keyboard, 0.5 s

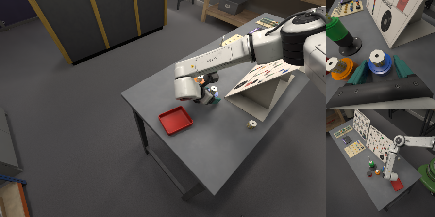R 230 522 458, 67 61 42, 53 0 -85, 72. Base. Head -36 54. Camera 545, 0 81 59, 100 0 0

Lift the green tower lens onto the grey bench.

> a13 r55 w1
